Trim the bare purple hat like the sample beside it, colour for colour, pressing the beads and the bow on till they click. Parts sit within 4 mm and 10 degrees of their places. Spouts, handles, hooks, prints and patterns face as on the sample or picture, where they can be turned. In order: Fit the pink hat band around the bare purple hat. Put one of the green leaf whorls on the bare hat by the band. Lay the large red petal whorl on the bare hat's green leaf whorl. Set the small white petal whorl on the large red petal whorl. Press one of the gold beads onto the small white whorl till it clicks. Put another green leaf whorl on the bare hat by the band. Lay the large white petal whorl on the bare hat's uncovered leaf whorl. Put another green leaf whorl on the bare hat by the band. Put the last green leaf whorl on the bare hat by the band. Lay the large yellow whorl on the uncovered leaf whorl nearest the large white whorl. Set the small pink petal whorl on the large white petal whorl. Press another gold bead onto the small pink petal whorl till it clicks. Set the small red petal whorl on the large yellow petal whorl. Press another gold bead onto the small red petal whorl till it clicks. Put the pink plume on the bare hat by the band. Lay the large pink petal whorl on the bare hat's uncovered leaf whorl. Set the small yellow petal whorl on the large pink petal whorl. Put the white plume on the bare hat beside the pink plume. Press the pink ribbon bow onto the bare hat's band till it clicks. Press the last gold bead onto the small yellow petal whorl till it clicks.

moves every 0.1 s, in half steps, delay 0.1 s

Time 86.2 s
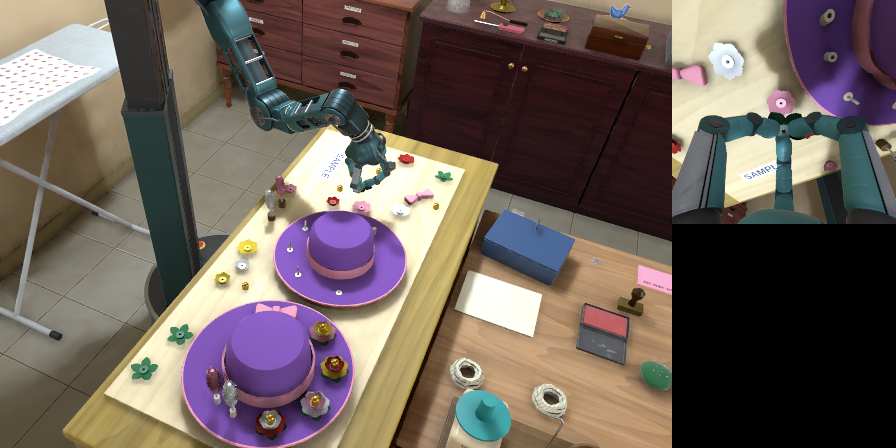C542 R523728533500600500400500493012t500486636i512507637m488507637e465700574

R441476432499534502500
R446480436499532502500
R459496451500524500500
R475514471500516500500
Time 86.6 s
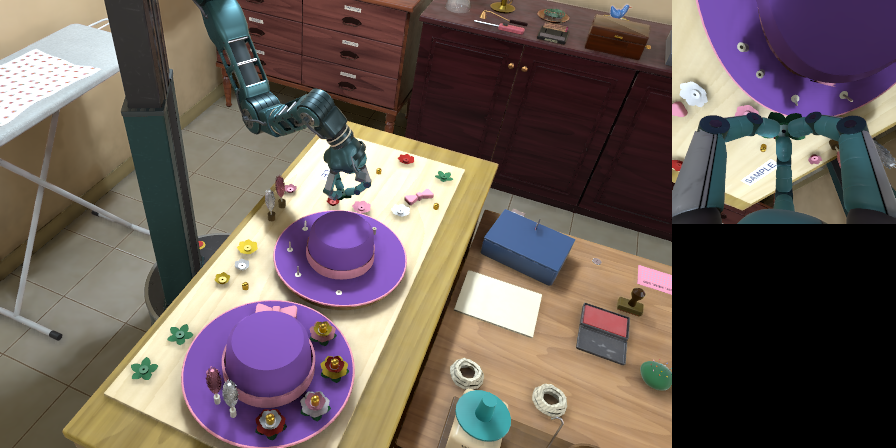C542 R511723519500600500401500517012t500486636i512507637m488507637e460699568

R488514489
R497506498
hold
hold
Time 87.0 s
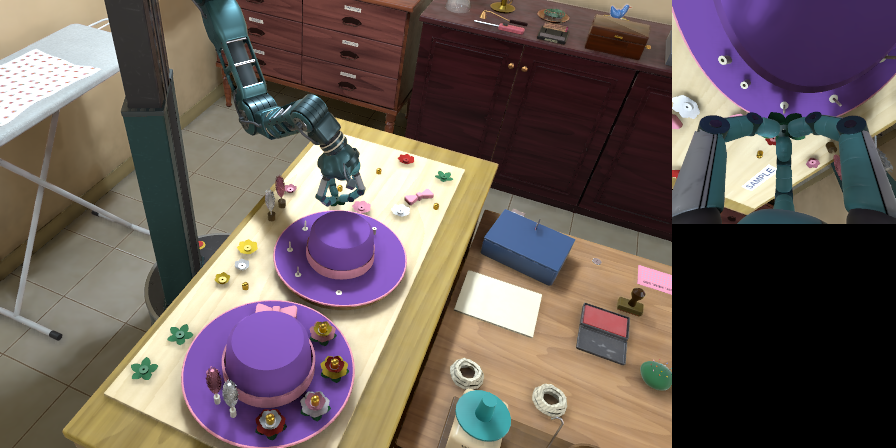C542 R509725517500600500402500522012t500486636i512507637m488507637e458699567

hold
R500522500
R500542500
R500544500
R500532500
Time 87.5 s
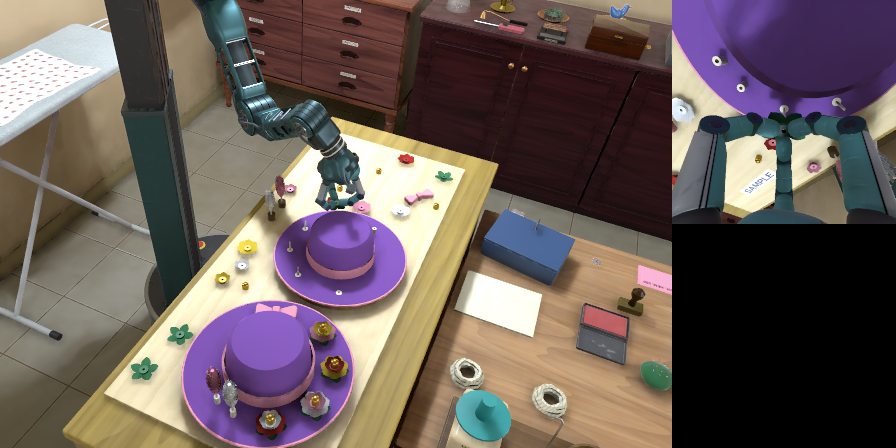C542 R509730517500600500402500522012t500486636i512507637m488507637e457701569

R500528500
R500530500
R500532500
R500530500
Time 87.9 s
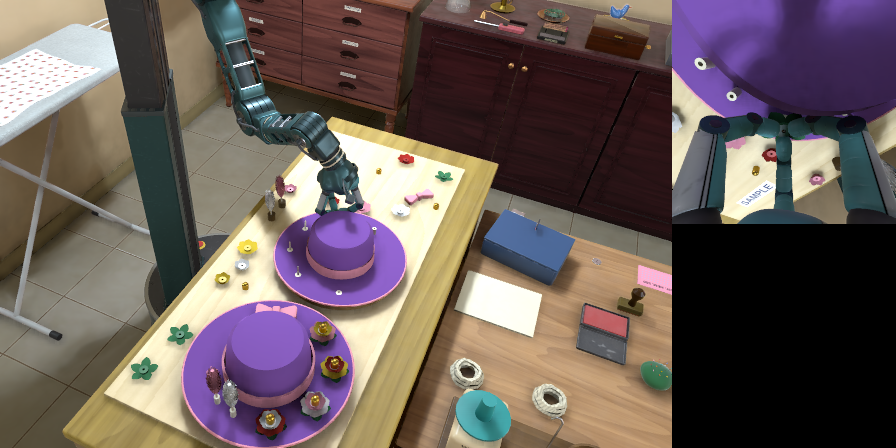C542 R509737516500600500402500522012t500486636i512507637m488507637e456702570

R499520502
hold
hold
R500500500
